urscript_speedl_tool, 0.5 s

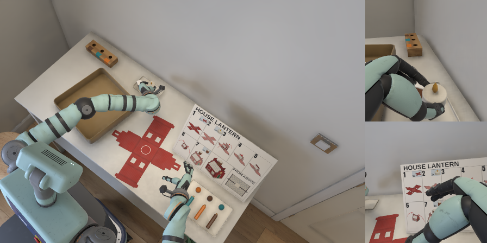R 59 1243 364, -45 63 63, 82 1 57, 81, tips 13 -10 103, 18 89 104, 3 90 105. L -58 1441 859, 38 70 61, 85 -1 -52, 18, tips 13 -18 104, 12 -59 105, 5 -38 53. Base. Camera 1549, 6 91 42, 100 -7 0

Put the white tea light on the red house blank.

speedl(in_tool([0.000, 0.000, 0.000, 0.00, 0.00, 0.00]), a=5) # right
rq_move(0) # right
set_thumb([0.000, 0.000, 0.000]) # right
set_index([0.000, 0.000, 0.000]) # right
set_middle([0.000, 0.000, 0.000]) # right
speedl(in_tool([0.003, 0.000, -0.001, 0.00, 0.00, 0.00]), a=5) # left
rq_move(246) # left
set_thumb([0.000, 0.000, 0.000]) # left
set_index([0.000, 0.000, 0.000]) # left
set_middle([0.000, 0.000, 0.000]) # left
set_base([0.000, 0.000, 0.000])
